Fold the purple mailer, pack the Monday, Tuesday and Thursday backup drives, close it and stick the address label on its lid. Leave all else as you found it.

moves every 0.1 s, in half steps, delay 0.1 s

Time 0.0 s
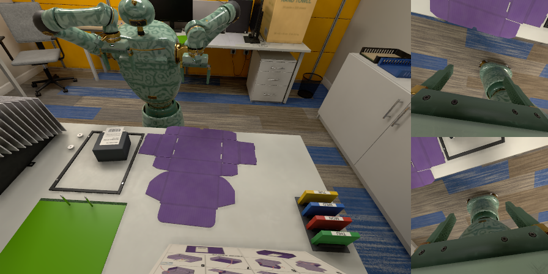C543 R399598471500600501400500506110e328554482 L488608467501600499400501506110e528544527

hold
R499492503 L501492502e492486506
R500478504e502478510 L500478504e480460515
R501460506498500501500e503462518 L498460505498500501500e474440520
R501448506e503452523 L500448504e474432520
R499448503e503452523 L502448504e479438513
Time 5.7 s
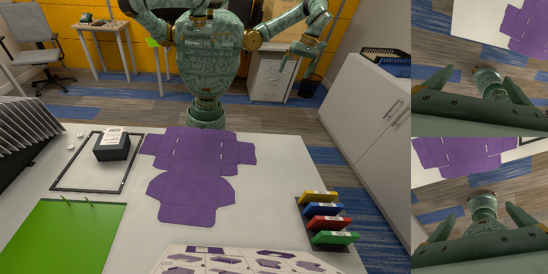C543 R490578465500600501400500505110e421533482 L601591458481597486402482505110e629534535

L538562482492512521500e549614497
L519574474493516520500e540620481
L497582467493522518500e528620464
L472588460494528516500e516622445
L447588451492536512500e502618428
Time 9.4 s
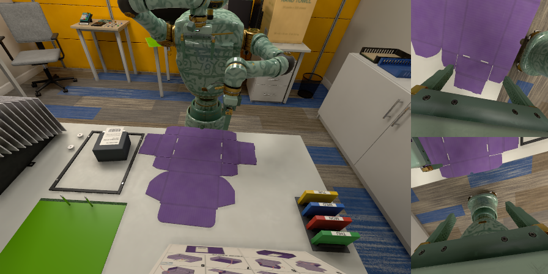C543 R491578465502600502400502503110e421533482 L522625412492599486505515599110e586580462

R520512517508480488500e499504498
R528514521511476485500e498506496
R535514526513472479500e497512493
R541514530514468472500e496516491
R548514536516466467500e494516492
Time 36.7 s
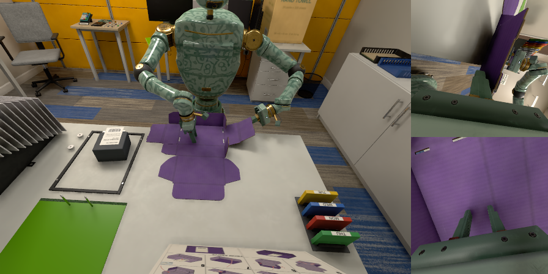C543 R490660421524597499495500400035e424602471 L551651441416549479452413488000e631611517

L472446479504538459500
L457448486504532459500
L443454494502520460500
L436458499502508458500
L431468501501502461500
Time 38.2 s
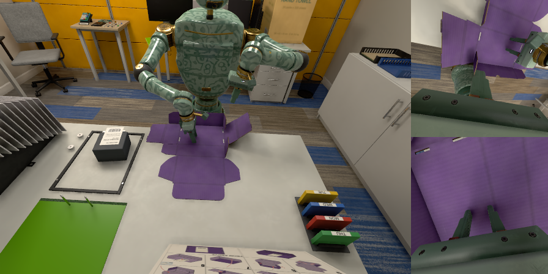C543 R490660421524597499495500400035e424602471 L532615437479598500402479502000e605580470

R490420507496496502500 L428536479474576511540e449570478
R467410536483496505500 L413556479467592514535
R444438572473498507464 L409560480464596518500
R428464591468500507500 L410560482464596518500
R424478598467502510500 L412560481463594516500
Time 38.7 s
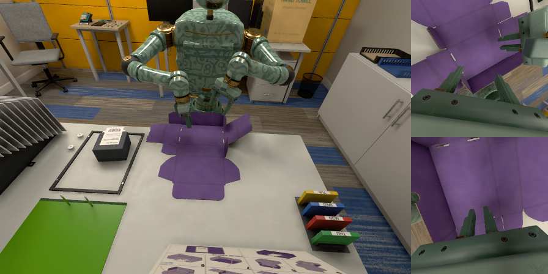C543 R481645431520597485497485401003e410594473 L512625432467594496432479571072e593595466

R424486602467502510500 L413564480463592516500
R425490606472500510500 L415574484467586514500e418580517
R431500610493500509500 L434596493474562511500
R441520601510500509500 L457610501485536506500
R459562561502500504500 L477602503493514503500
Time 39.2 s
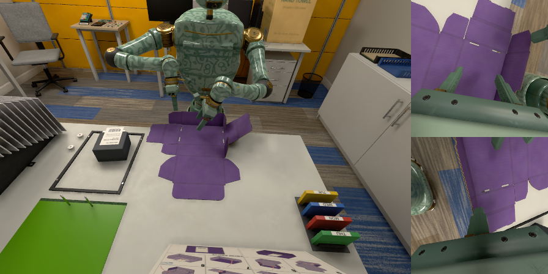C543 R462642457512593466498466406000e386591491 L492646428456590501498498600072e573615469

R474588522488500498500 L487582505
R486564504488500498500 L495556504498500501500
R496522502 L501532502
hold
hold
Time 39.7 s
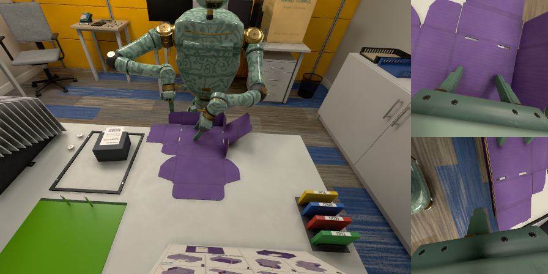C543 R457655462512591461498461408000e380599501 L489660429454589500502501600072e569624474

L501512502
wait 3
R499502498
R498502496
hold
hold
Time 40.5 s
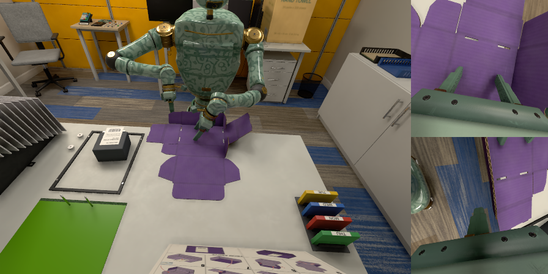C543 R457656462512591461498461408000e380599501 L489660429454589500502501600072e569624474

R499498498
R494492485496500500500 L501516502
R492484471491500499514 L501522502
R500482463493502499500
R511482460497502499540
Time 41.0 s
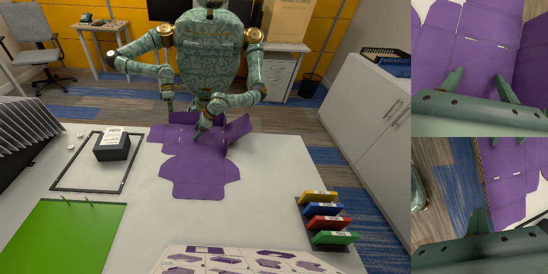C543 R456653458512590458498458409013e380598501 L489660429454589500502501600072e569624474

R527484462498500501530
R537486469498500501520
R545492479
R548494484
R548496490
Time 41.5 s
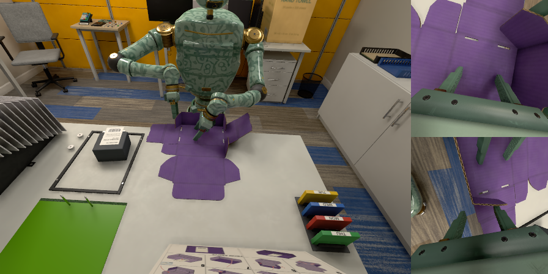C543 R465650451512589457497457410060e387598492 L489660429454589500502501600072e570624474

R546498491500498500492
R543500495
R541502500500500500489
R534502503
R528504503500500500486
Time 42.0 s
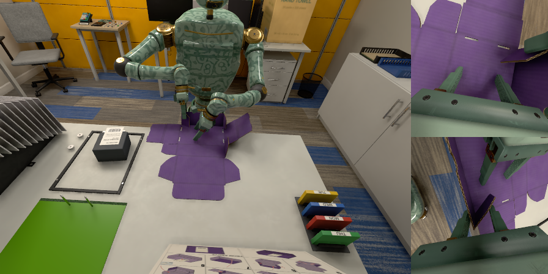C543 R476650450512589457497457410041e397600483 L489660429454589500502501600072e570624474

R519504505
R515504504499500498488
hold
hold
hold
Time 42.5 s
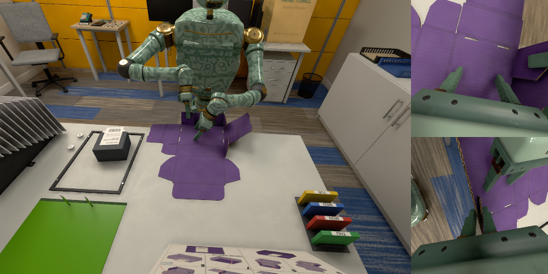C543 R480651451512589456497457410015e401601481 L489660429454589500502501600072e570624474

hold
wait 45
R500500500500498500497
R498498501500498500496
R492496501500500500515
R479492502
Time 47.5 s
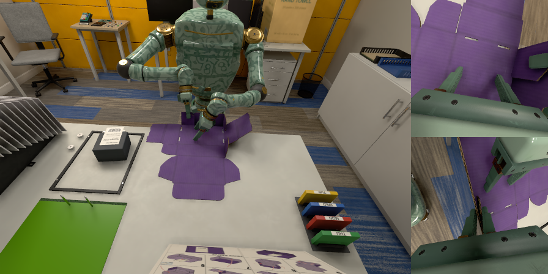C543 R480651452513589457497457410012e401601481 L489660429454589500502501600072e570625474

R465486504500500500536
R452480510
R444472506500502500512
R442456492504510498500
R444448470507522497478
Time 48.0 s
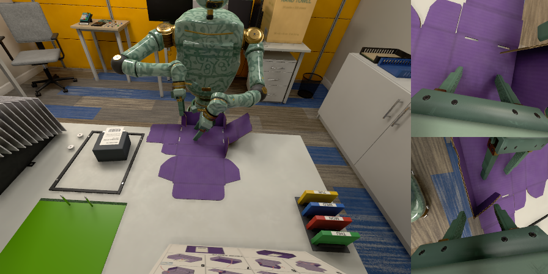C543 R470646453513589457497457410062e392597487 L489660429454589500502501600072e570625474

R453468435509532496500
R462494405511540495500
R465510391513544495500
R465512393512546493500
R466516406514554492500
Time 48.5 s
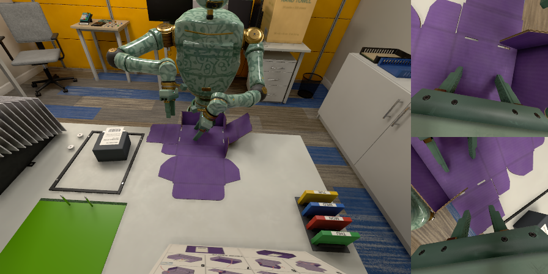C543 R459640435504593463469466411040e390591486 L489660429454589500502501600072e570625474

R470522419518564490460
R474526435517572488500
R477528451517574488500
R478530457519574490500
R480530458519574490500
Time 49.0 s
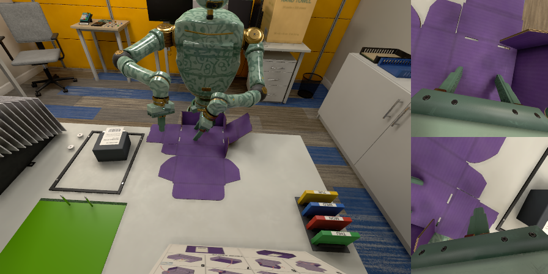C543 R451645416496598478421484440000e401590478 L489660429454589500502501600072e570624474

R483530460519572490500
R484532461517568488500
R489544470512554493500
R496554480509534496500
R500550489504516498500
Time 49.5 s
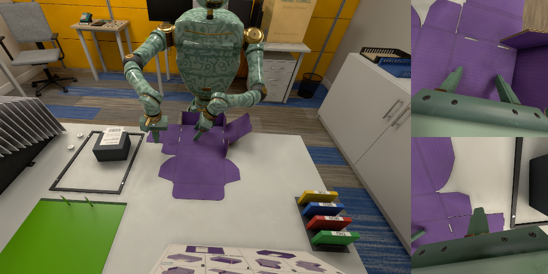C543 R447654406499600498400499496000e415592471 L489660429454589500502501600072e570624474

R500538496
R502522499
hold
hold
R512502497
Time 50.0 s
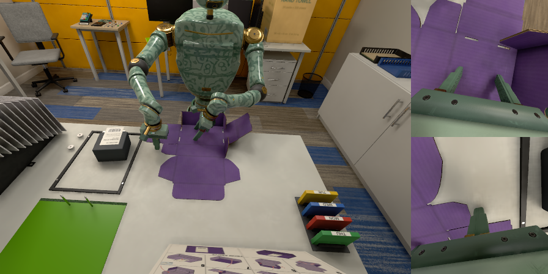C543 R447662405499600500400499504000e420596470 L489660429454589500502501600072e569624474

R523500497
R523500497
R510500498499500498500
R506500498500500485500
R506500499499500472500
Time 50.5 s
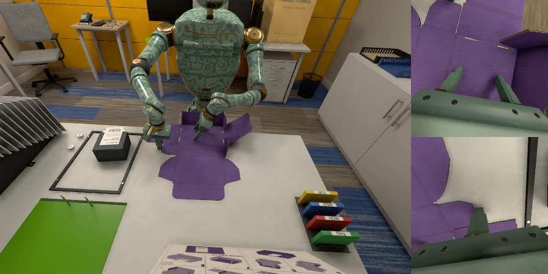C543 R450662405499600500400499504000e422596470 L489660429454589500502501600072e570625474

R506500499499500466500 L501522502
R506498499499500466500
R509498501499498466500
R509494501499498466500
R511490500499500472500
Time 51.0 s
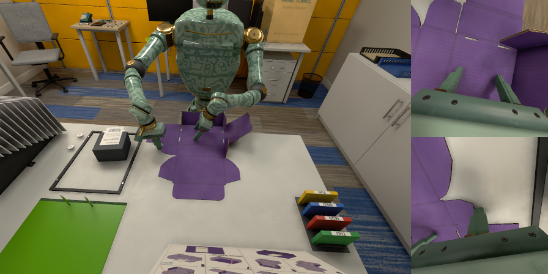C543 R450661404526596499404526504000e414599473 L489660429454589500502501600072e570624474

R511488500500500480500
R513484501
R515484500
R520480500497498497500e492488497
R526476500495498498500
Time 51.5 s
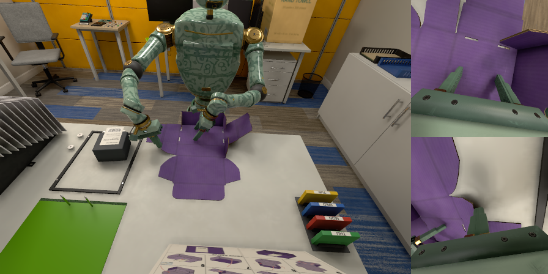C543 R451657404539592498408539504000e411600475 L489660429454589500502501600072e570624474

R532474499495498498500
R539478499495498498500
R540482496494500501500
R542484497492500506500
R546488496492502521500
